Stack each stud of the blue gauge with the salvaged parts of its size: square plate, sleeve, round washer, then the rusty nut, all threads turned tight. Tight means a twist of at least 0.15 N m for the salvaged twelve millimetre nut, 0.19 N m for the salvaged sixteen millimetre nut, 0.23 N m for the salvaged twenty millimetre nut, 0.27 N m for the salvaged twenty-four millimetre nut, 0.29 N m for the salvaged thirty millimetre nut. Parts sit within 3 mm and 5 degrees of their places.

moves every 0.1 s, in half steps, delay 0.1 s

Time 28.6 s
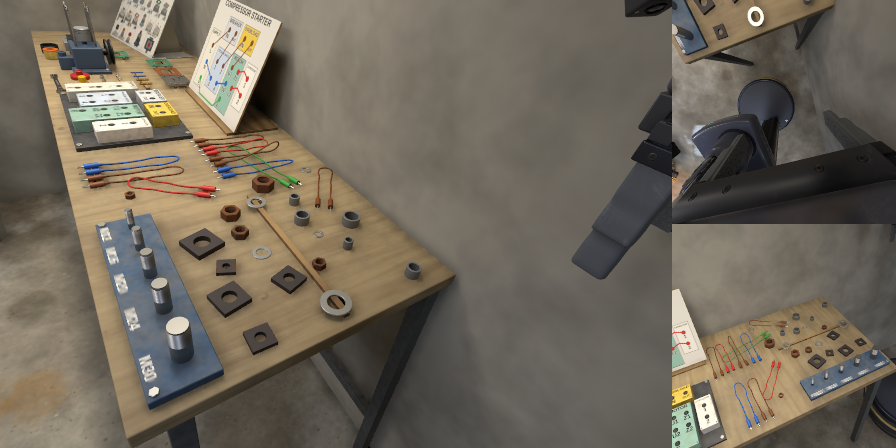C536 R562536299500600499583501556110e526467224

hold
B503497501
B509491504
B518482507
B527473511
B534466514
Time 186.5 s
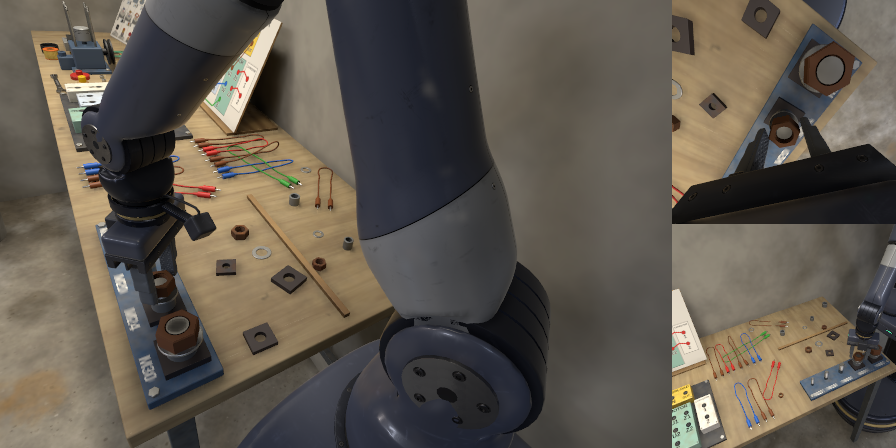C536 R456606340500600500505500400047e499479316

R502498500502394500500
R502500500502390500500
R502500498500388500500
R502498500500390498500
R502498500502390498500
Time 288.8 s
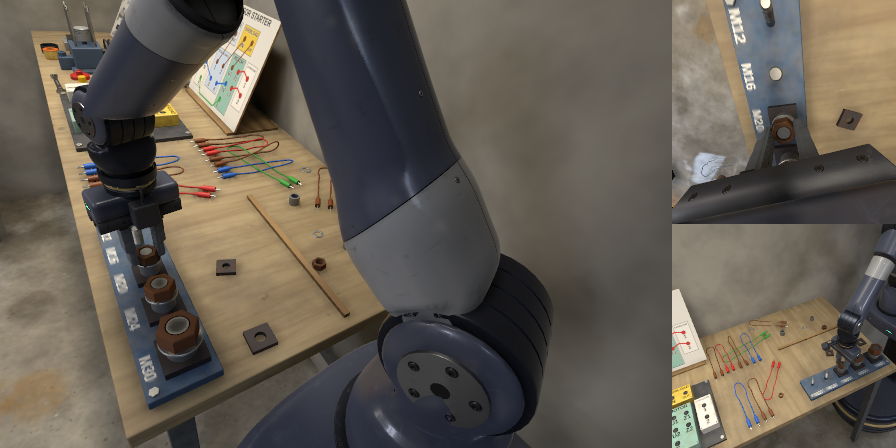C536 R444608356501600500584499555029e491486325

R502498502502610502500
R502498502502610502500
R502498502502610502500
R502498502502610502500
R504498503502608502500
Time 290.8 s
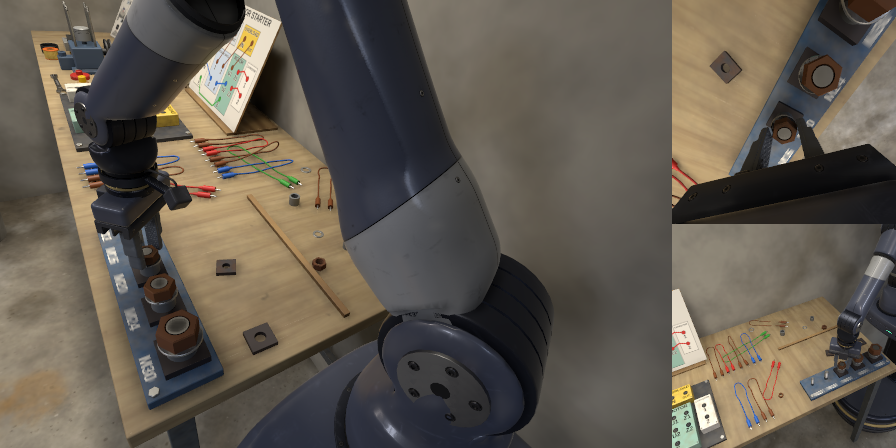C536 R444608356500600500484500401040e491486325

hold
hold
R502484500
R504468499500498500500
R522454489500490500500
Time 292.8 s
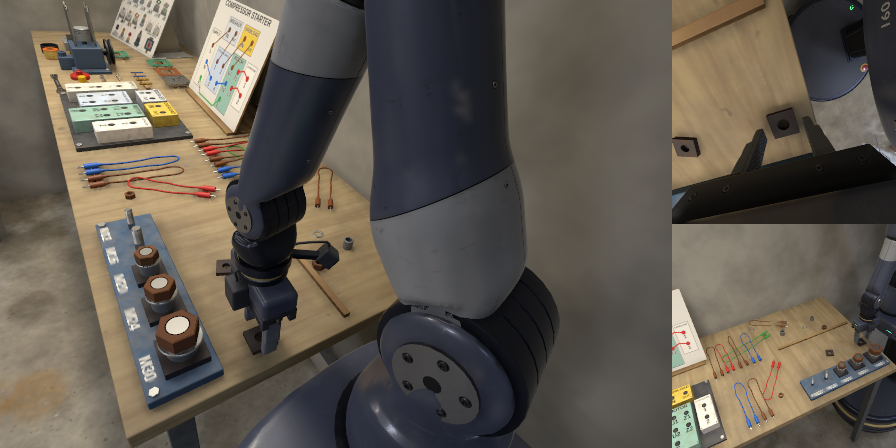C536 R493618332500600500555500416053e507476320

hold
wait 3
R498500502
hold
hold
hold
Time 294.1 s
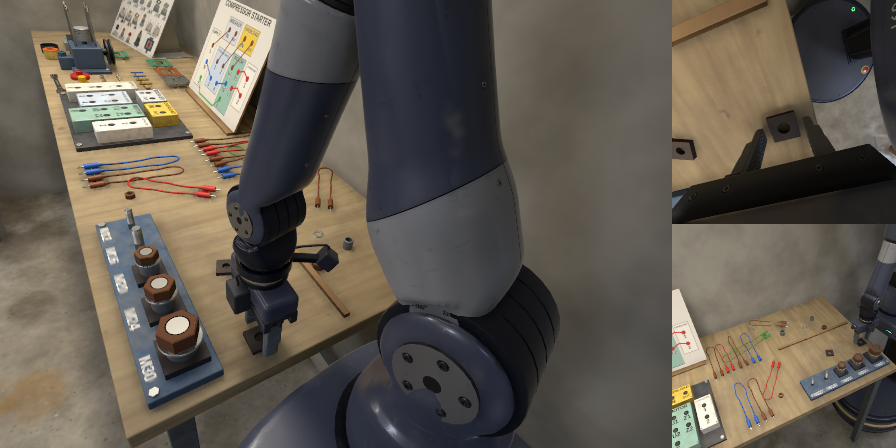C536 R493619333500600500556500417053e505478322

R502508500
R502508500
R500506500
R500504500
hold
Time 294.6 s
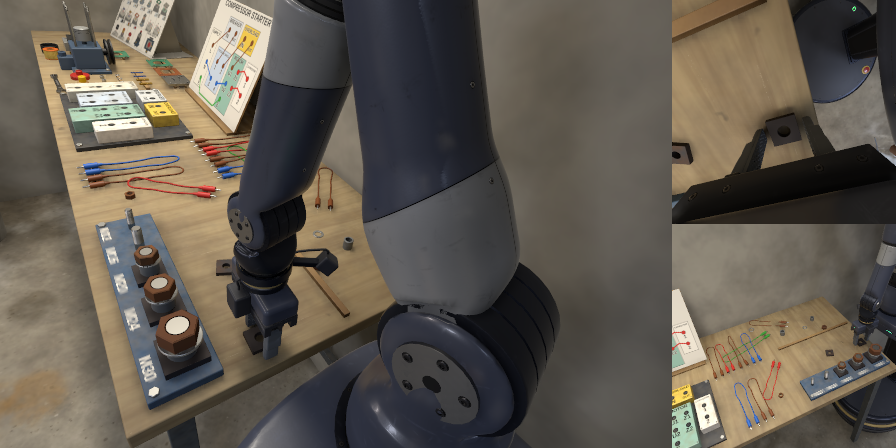C536 R493621333500600500556500417053e503479324

hold
R502500500500500500460
R502500500500500500460
R500500500500500500460
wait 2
R502500500500500500460
R502498500500500500460
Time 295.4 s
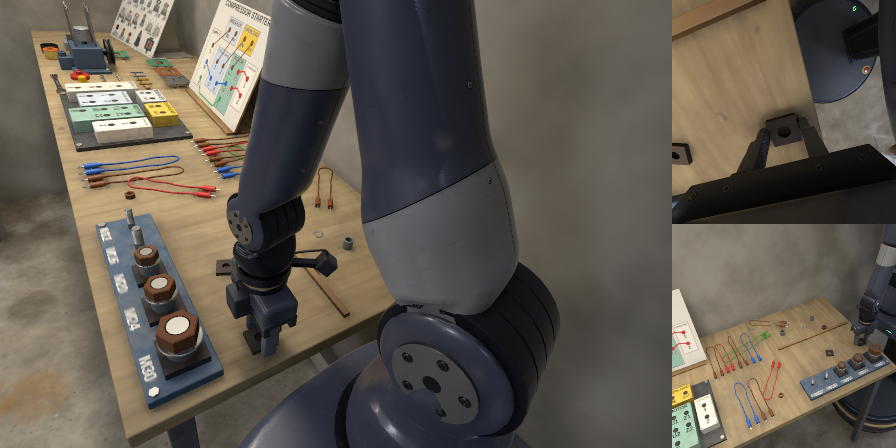C536 R493622333500600500556500417040e503479324

hold
hold
hold
R502486500
R500468502
R487442508
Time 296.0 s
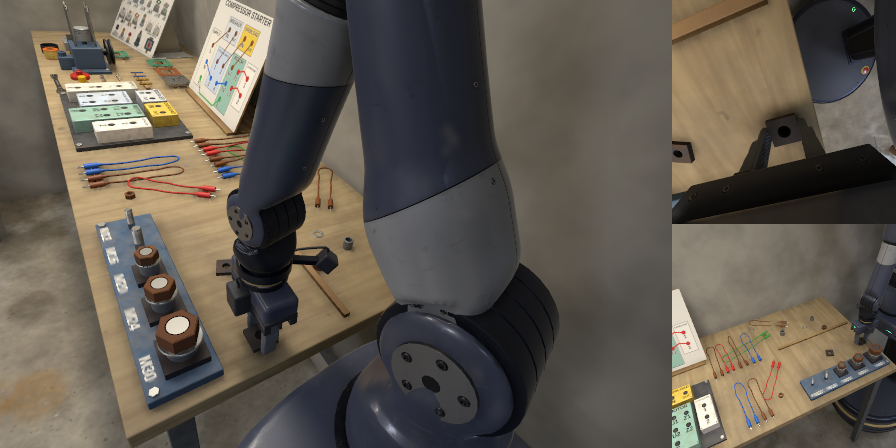C536 R493618333500600500556500417039e506477321

R469424519
R448430533
R428446546
R417462556500498500500
R412474557
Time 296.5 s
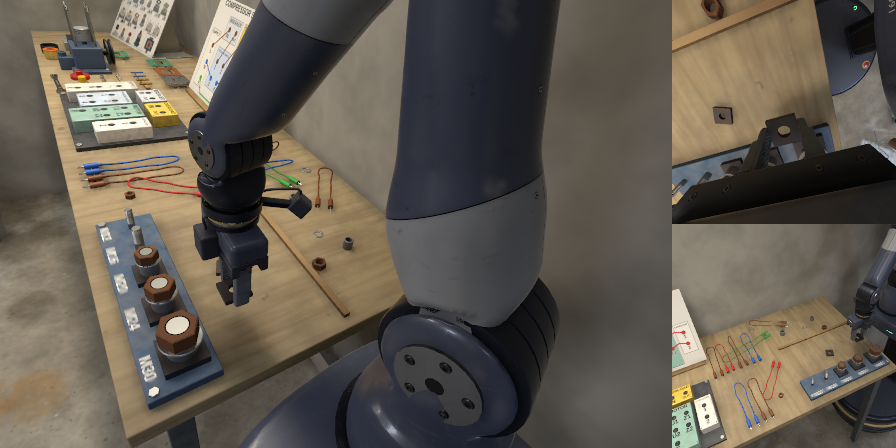C536 R477602343501600500556500417039e513473314

R410480559
R412482557500500502500
R412480559
R412480557
R412486557500498500500
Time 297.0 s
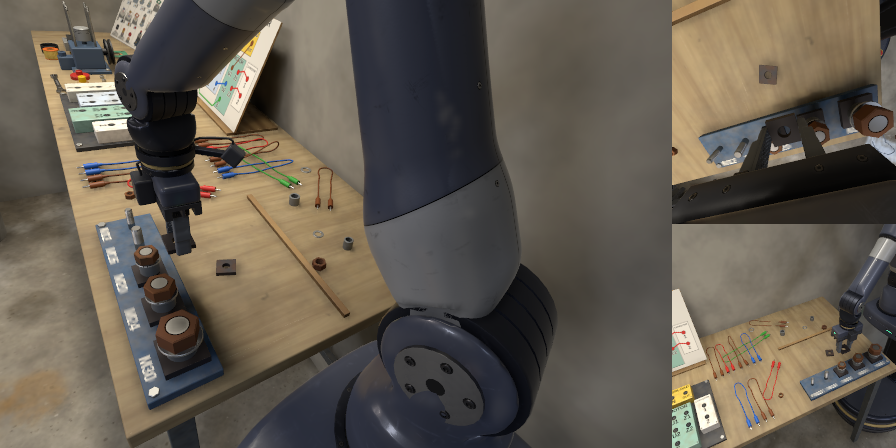C536 R452597359500600500556500417039e501480322

R415494556
R423514551
R437532541
R464538525502498502500
R486532510
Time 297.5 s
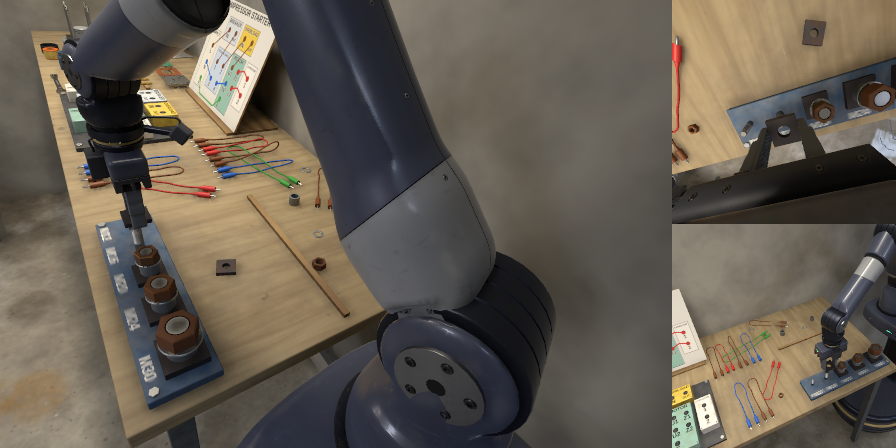C536 R434602371501600500558499418039e488492331

R500518502
R502508500
hold
R504500499
hold
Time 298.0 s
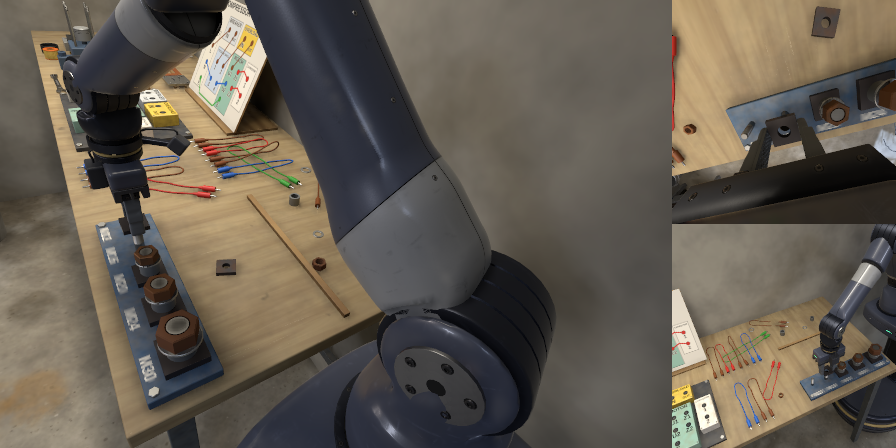C536 R433605371500600500558500418039e487493332

hold
hold
hold
hold
R504498499
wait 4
R500500498
R500504498
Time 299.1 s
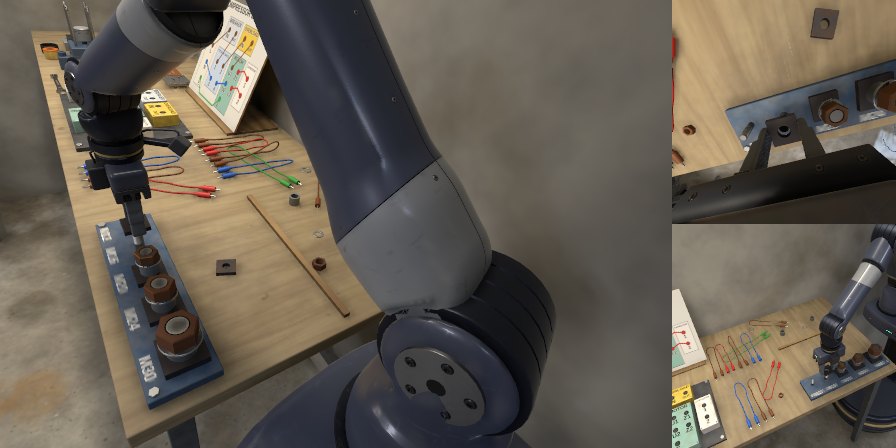C536 R434606371500600500558500418039e487493332

R502506500
R502508500
R502510500
R502510498
R502508498
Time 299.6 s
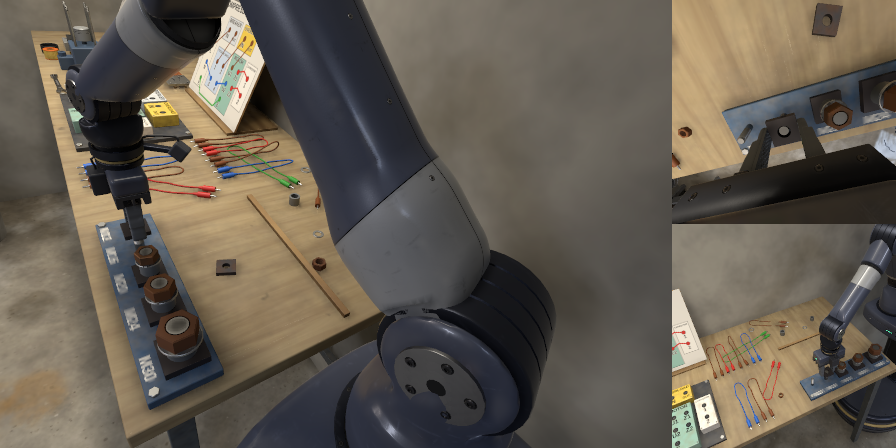C536 R434609371500600500558500418039e486494333

R502508500
R502508500
R502508500
R502508498
R502508498
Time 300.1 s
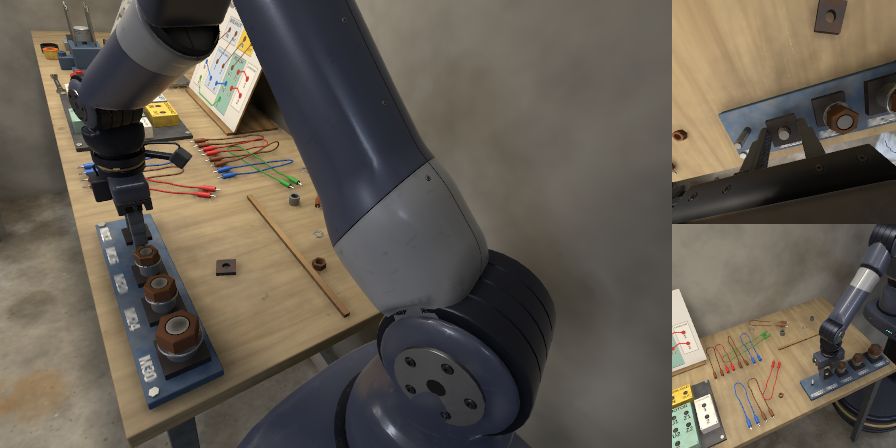C536 R434611371500600500558500418039e485496334

R502510500
R502510500
R502508500
R502508498
R502508498
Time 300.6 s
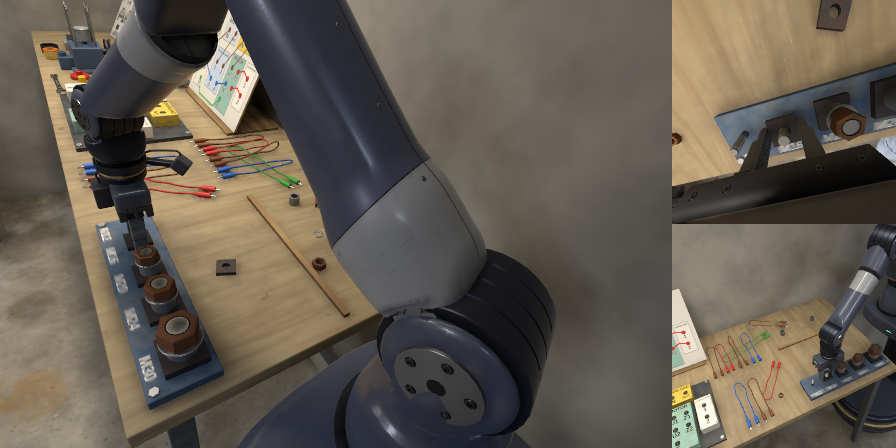C536 R434614371500600500558500418039e483497334

R502508498
R502508500
R502510500
R502508500
R502506500
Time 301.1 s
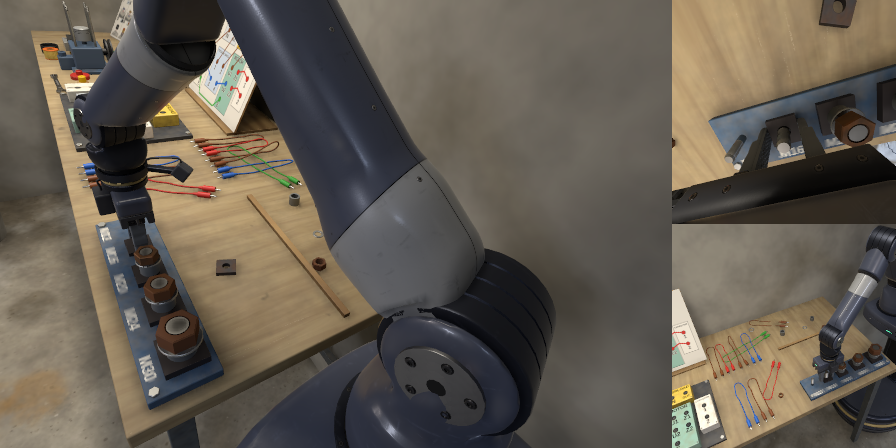C536 R434617371500600500558500418039e482499335

hold
hold
hold
R502498498500500500510
hold
hold
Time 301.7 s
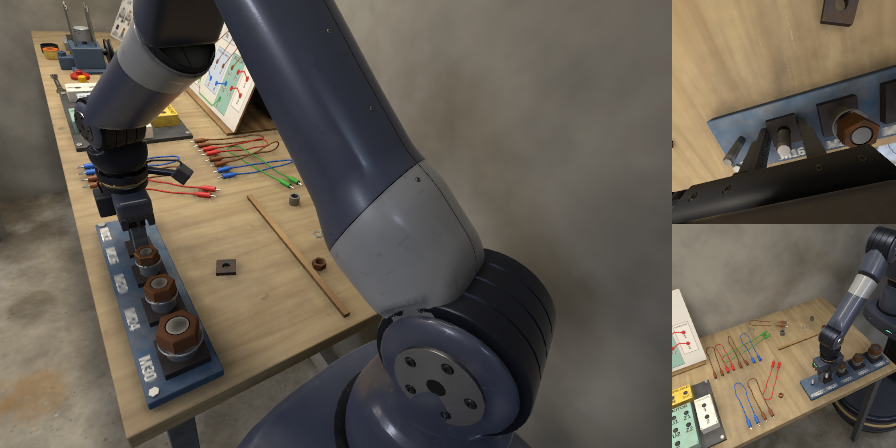C536 R434618371500600500558500418049e482499335

hold
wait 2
R504484501
R504468501
R502446498
R506434501
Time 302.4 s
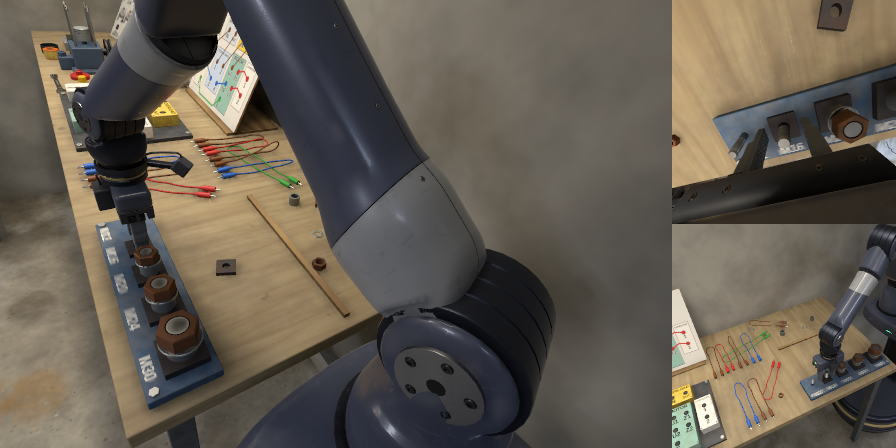C536 R434612371500600500558500418049e485496334

R524444518500494500500
R547464539500486500489
R566484557500480500500
R577496566500476500500
R581504567500476500500
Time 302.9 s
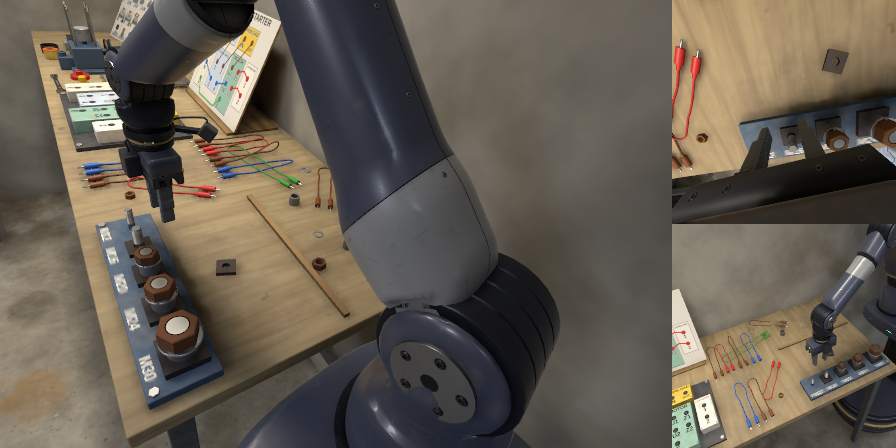C536 R447603382500600500569500427038e494491337

R581506569500476500500
R582508571500476498500
R582508571502476498500
R581508567502476500500
R581508567500476500500
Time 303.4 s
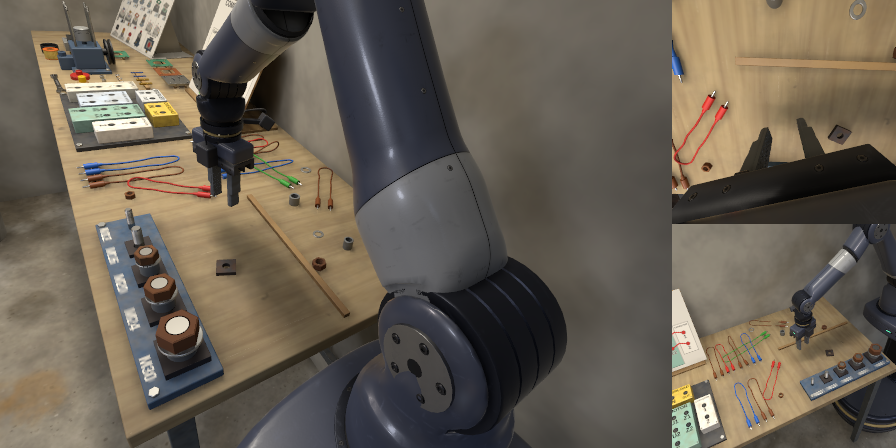C536 R468606401500600500583500445038e504492347

R581508569500476498500
R581508569502476498500
R581510567502476498500
R577514566500474500500
R565520554500474500500
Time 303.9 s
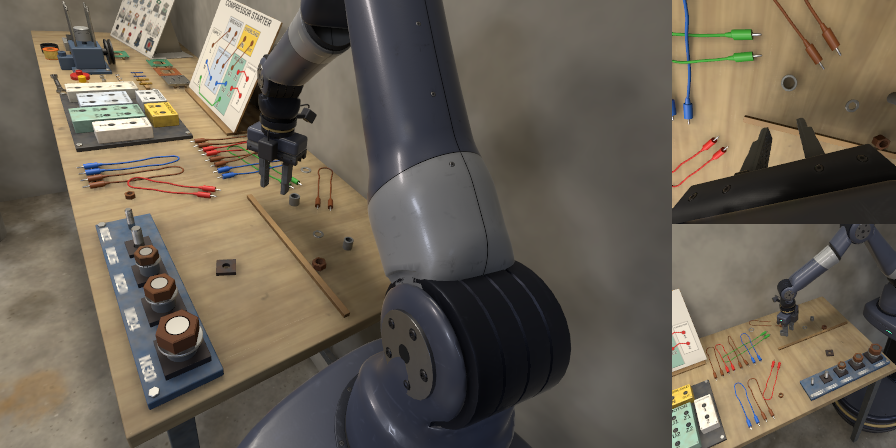C536 R489609420500600500594500466038e514498358

R550526542502478498500
R527524522502484498500
R511522508500490500500
hold
R500502498
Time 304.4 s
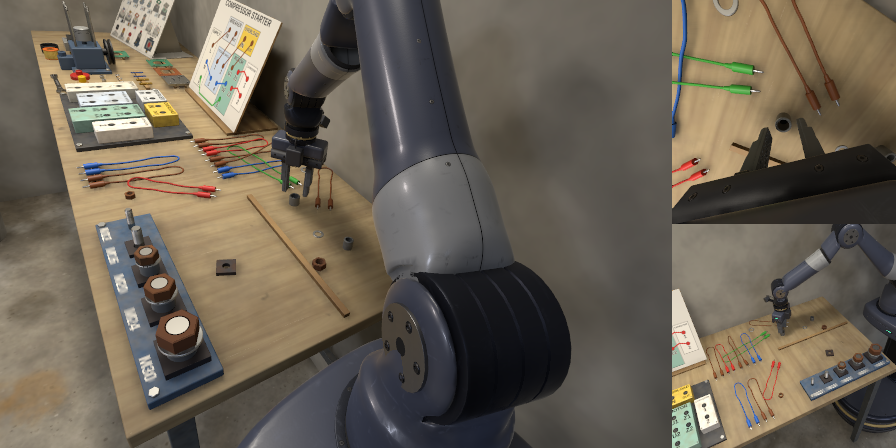C536 R496615426500600500598500479038e517503363

R500498498
hold
hold
hold
R500498498
R498498498
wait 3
R502500498
R504504501
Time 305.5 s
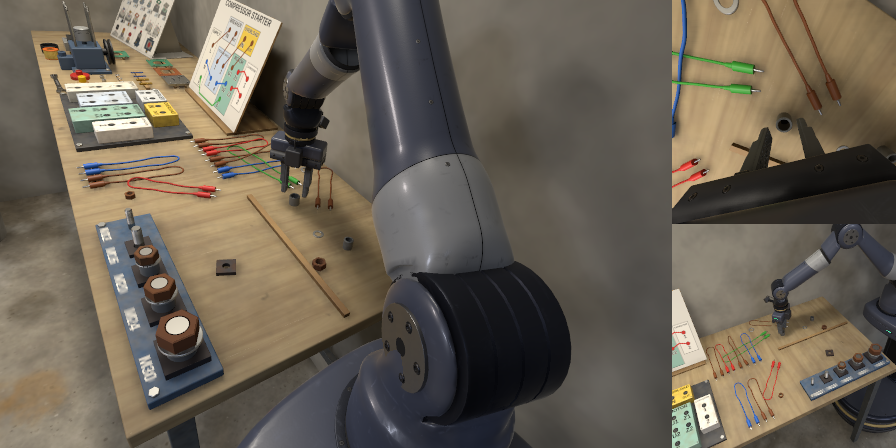C536 R496615426500600500598500478038e516503363

R504508501
R502510500
R500508498
R500508498
R500508498
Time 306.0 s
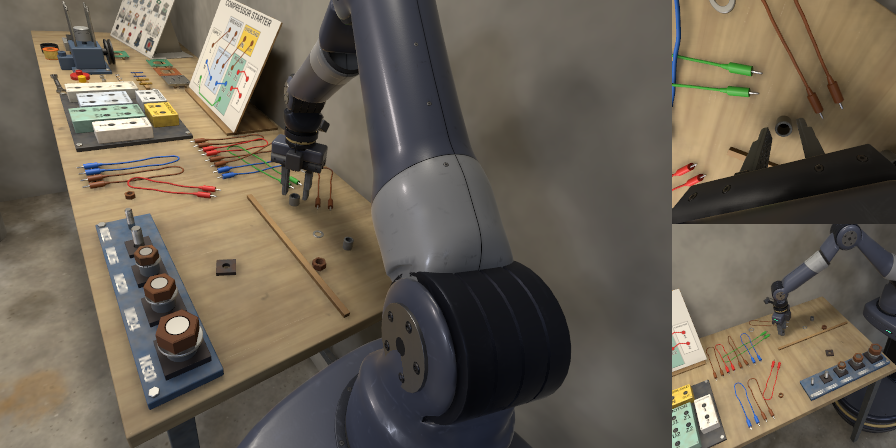C536 R496617426500600500598500478038e516504364

R500508498
R502508498
R502508498
R500508500
R500508500
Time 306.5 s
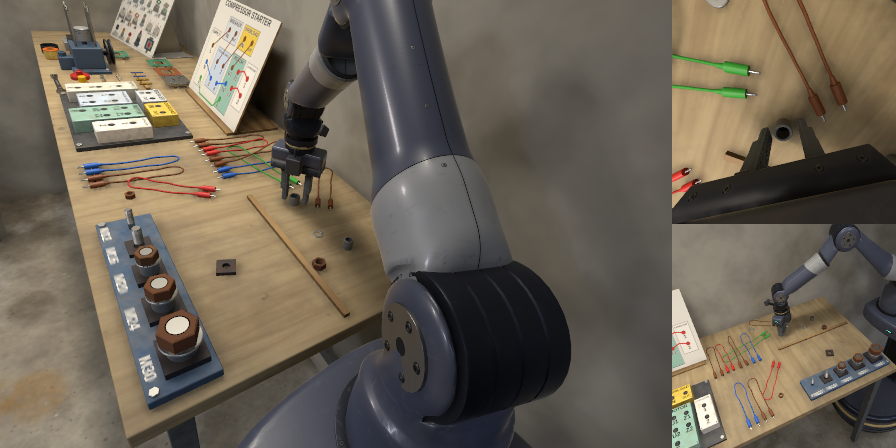C536 R496620426500600500598500478038e516506365

hold
R502502498
R500500498500498500462
hold
hold
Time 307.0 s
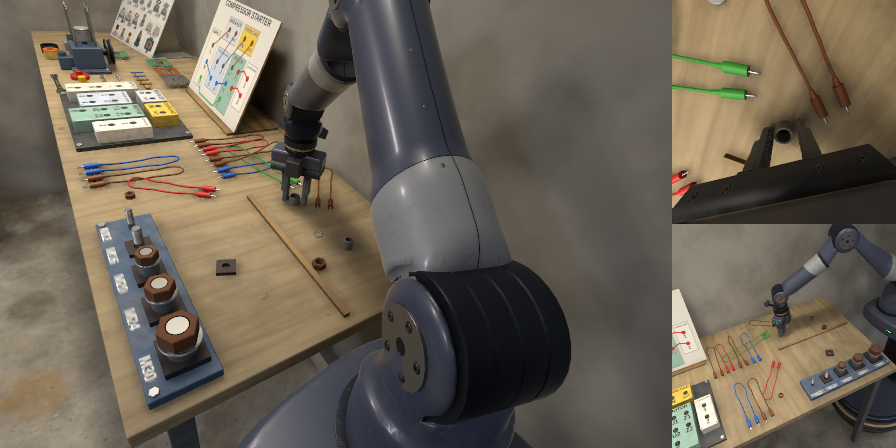C536 R496621427500600500598500479025e516506366

hold
R502498498
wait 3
R499484496
R493468491
R472458473500494500500
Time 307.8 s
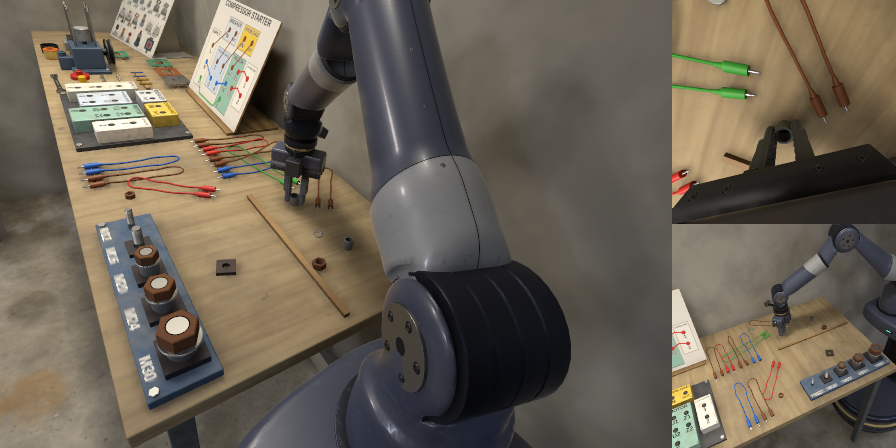C536 R496619426500600500598500479023e516504364

R448456454500486500500
R431462437500482500500
R420470427500478500500
R418478425500476500500
R418478425500476500500
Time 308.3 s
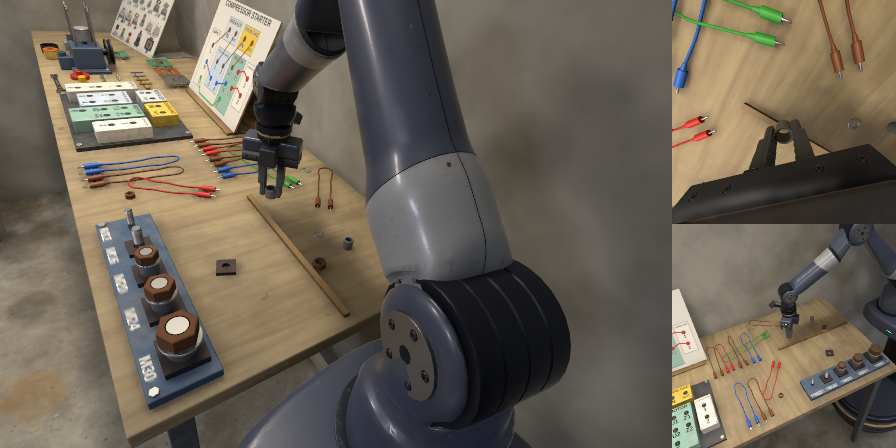C536 R479609411500600500600500495023e507495352

R418478425500478500500
R416478425500478502500
R417480423498476502500
R418480425498476500500
R418480427500476500500
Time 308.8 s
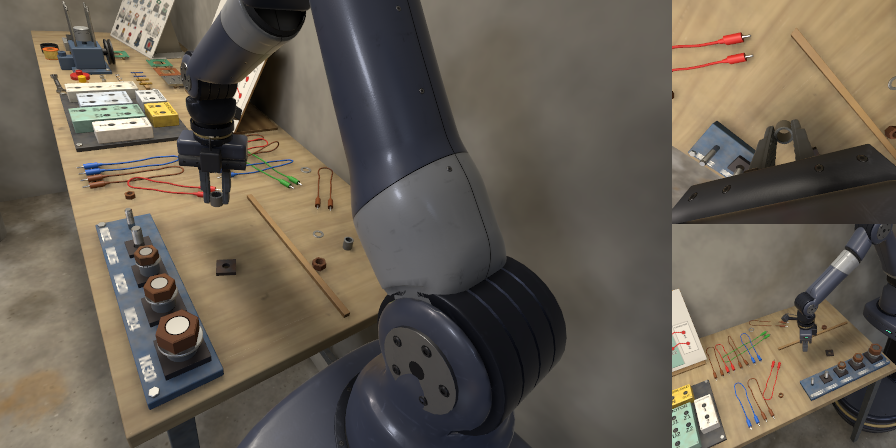C536 R457604391500600500599500517023e497491340

R418480427500476502500
R422488427500476502500
R431496437500478500500
R452508456498482500500
R475516476498486502500
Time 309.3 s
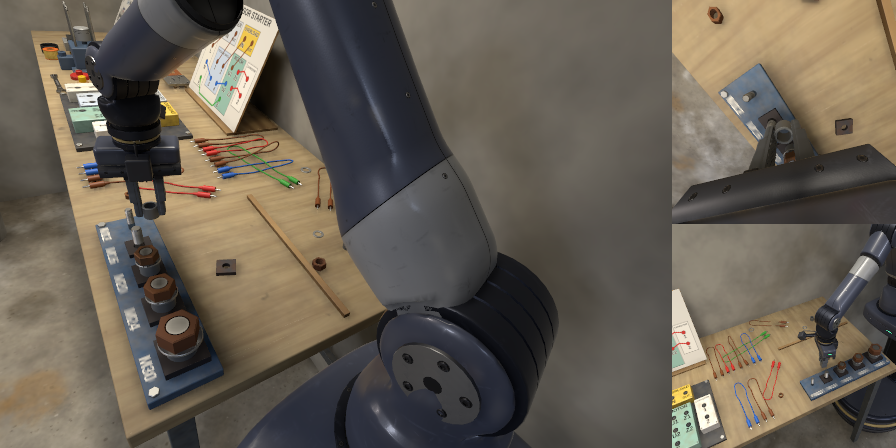C536 R436601373501600501593499538023e488491332

R491516491500492502500
R500508498
hold
hold
hold
